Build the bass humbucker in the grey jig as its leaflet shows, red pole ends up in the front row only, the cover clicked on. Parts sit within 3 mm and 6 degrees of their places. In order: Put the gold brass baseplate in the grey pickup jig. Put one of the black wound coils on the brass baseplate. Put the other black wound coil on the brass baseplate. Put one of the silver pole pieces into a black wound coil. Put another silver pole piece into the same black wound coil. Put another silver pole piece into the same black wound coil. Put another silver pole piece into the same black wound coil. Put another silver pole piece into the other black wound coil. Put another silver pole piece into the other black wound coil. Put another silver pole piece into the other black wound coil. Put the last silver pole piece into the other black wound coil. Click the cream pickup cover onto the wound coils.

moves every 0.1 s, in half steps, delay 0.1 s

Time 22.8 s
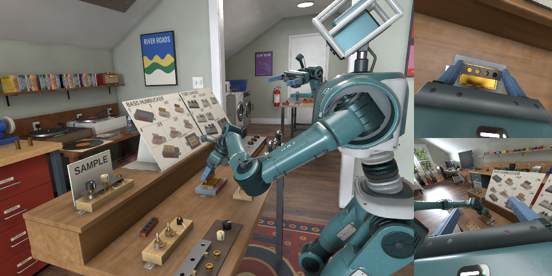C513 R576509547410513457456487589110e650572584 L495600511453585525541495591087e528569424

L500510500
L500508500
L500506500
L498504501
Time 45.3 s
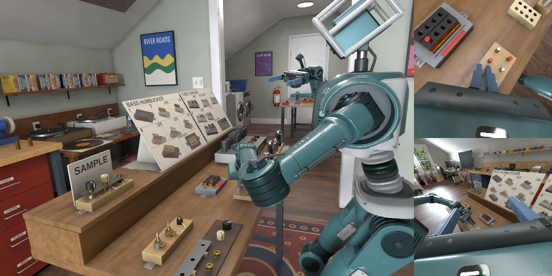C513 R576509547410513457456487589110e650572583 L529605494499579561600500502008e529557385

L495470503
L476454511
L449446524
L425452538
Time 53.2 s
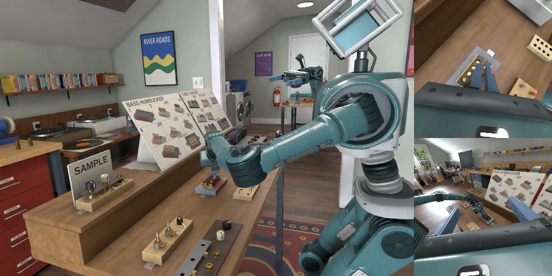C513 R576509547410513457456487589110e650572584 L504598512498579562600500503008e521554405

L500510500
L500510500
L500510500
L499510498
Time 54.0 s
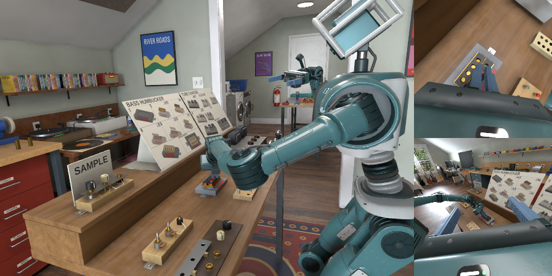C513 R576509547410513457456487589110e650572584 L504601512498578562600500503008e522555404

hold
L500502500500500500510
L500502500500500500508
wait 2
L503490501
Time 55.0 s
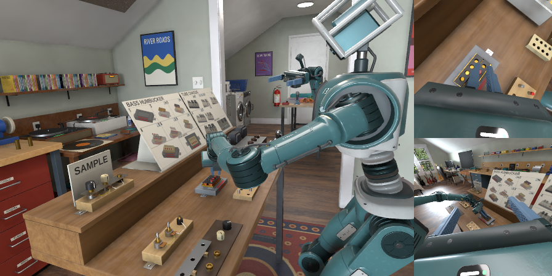C513 R576509547410513457456487589110e650572584 L508596511498578562600500503016e522553402

L604500486
L608510485
L608512485499502498500e508516494
L595520486e509520500
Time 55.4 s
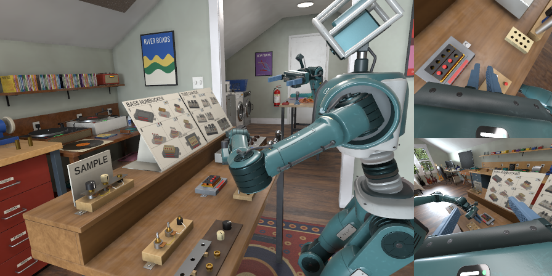C513 R576509547410513457456487589110e650572584 L530596508498578562600500503016e523556399

L573534490e512526503
L548542493
L523538498
L508524498
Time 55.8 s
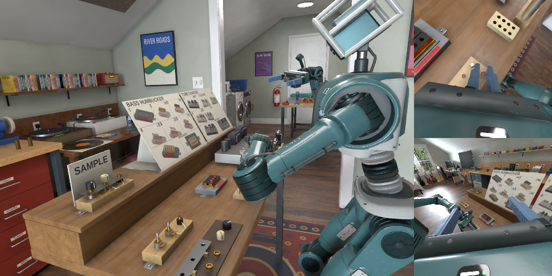C513 R576509547410513457456487589110e650572584 L544602506499578562600500502016e526562399

L502512499
hold
hold
hold
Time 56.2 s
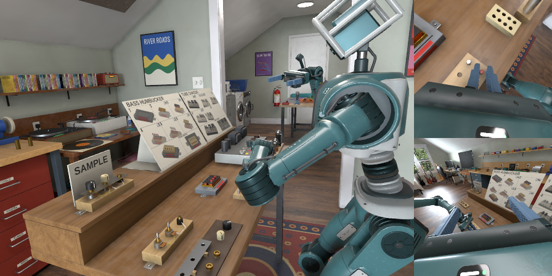C513 R576509547410513457456487589110e650572584 L544605506499579562600499502016e526563399

hold
L498498501500500500484
hold
L500500500
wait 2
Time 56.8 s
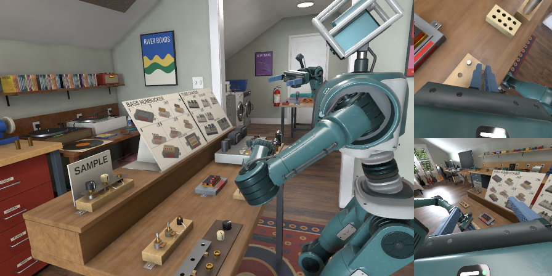C513 R576509547410513457456487589110e650572584 L544605506499578562600500502008e526562399

hold
L498492501
L496474502
L478456506
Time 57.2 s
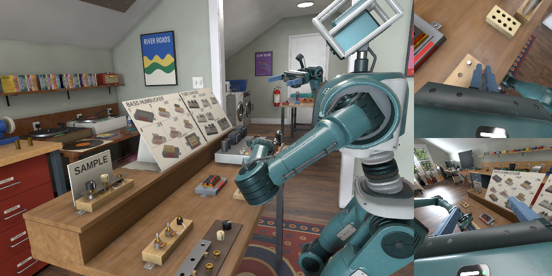C513 R576509547410513457456487589110e650572584 L544602506499579562600499502008e526561399

L449448513
L421454520
L405470525
L400482527500498500500
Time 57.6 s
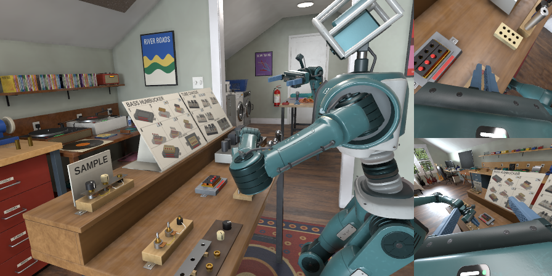C513 R576509547410513457456487589110e650572584 L529593510499579562600499502008e522555401

L397484526
L407492524
L423506519
L447518514
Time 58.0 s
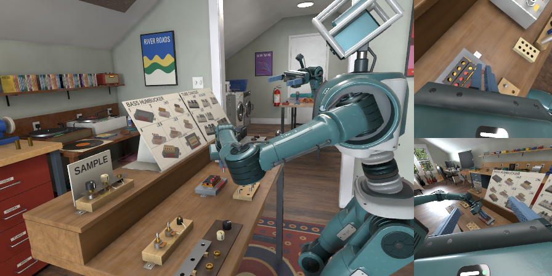C513 R576509547410513457456487589110e650572584 L510592515499579562600499503008e520552407

L472524507
L492522502
L498512501
hold
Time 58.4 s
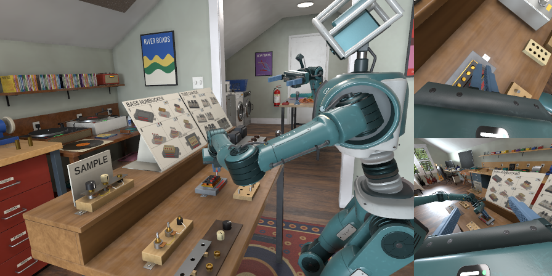C513 R576509547410513457456487589110e650572584 L506596516499579562600499503008e521554408

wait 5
L499502498
L497504499
L498506501
L499508503
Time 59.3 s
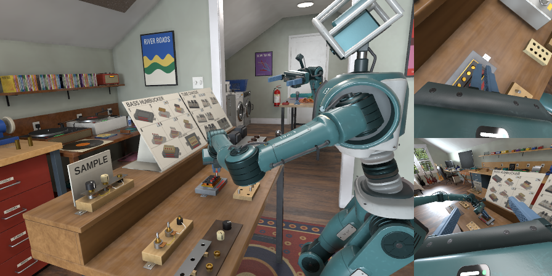C513 R576509547410513457456487589110e650572584 L506597516498579562600499503008e521554408

L500510500
L500512500
L500512500e499498498
L500510500
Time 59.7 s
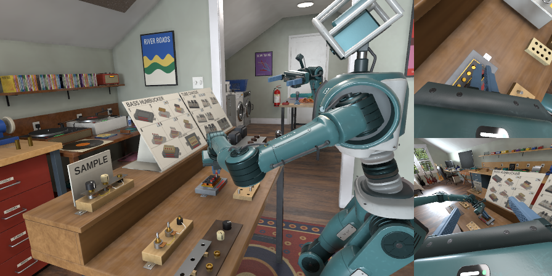C513 R576509547410513457456487589110e650572584 L506599516499579562600499503008e521555409

L500508500
L502510499
L500508500
L500504500
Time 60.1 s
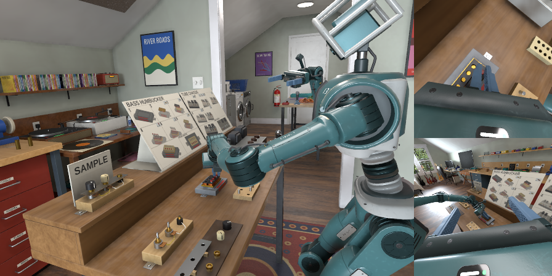C513 R576509547410513457456487589110e650572584 L506601516499579562600499503008e521555408

hold
hold
L500502500500500500510
L500502500500500500508
hold
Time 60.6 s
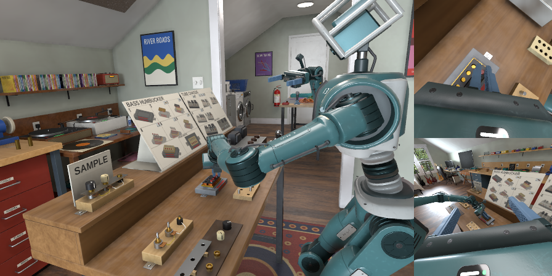C513 R576509547410513457456487589110e650572584 L506601516498579562600500503018e521555408

hold
L502490499
L503474496
L513464481
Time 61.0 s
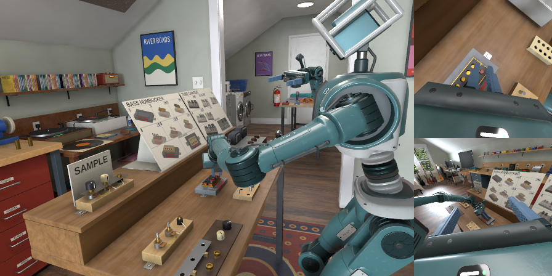C513 R576509547410513457456487589110e650572584 L506599516498579562600500503016e521554408

L530468455
L544480433
L553498420
L556510416
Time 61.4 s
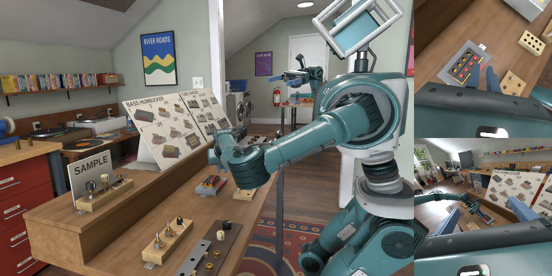C513 R576509547410513457456487589110e650572584 L514595503498579562600500503016e523552394

L556516418
L548522429498502501500
L535534448
L520540468
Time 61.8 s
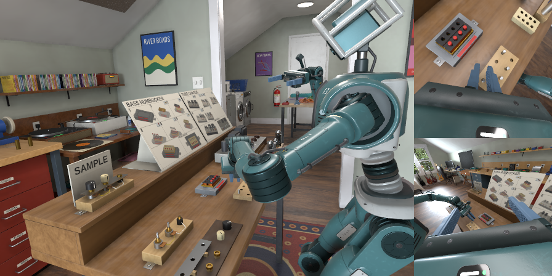C513 R576509547410513457456487589110e650572584 L524599488498579561600501503016e530552379

L511536486
L505524496
L502512499
hold
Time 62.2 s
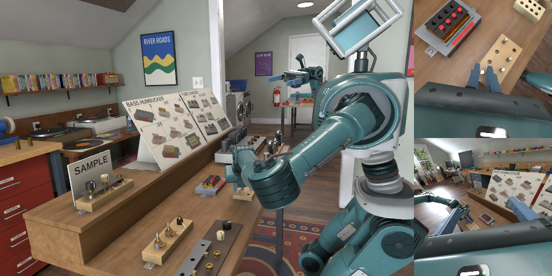C513 R576509547410513457456487589110e650572584 L526605486498579561600500503016e531554378

L500500500
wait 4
L500500500500500500484
hold
hold
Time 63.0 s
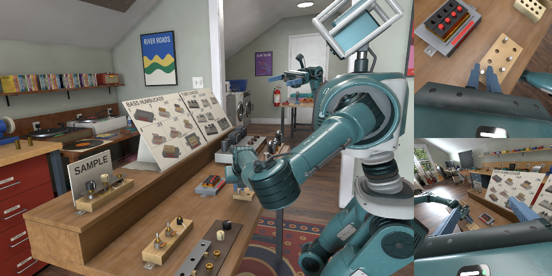C513 R576509547410513457456487589110e650572584 L526605486498579561600500503009e531554378

hold
L498490501
L496474502
L483458510e486478509
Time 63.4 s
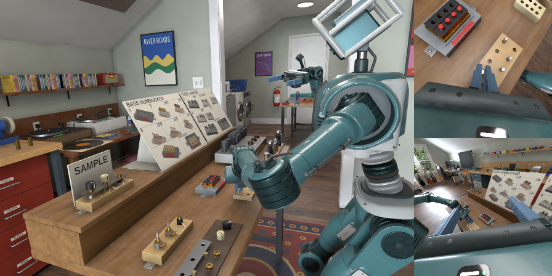C513 R576509547410513457456487589110e650572584 L525603486498579561600500503008e531553378

L461450525
L438454538
L423470547
L414480552
